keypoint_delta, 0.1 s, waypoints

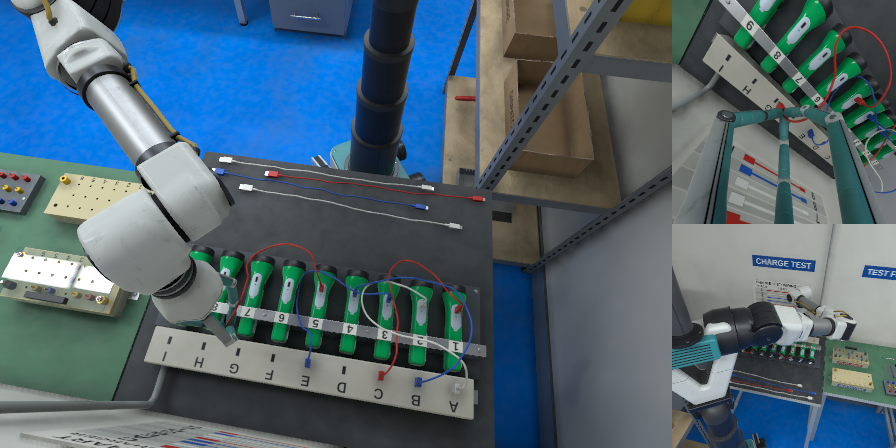R -178 640 112, 7 99 -11, 99 -6 11, 1, tips 0 -8 198, 6 3 199, -4 3 199. Base. Camera 1594, 0 91 42, 100 0 0

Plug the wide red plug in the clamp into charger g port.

R485540461539498525529493517t500506498i487494494m512493495 B500500500
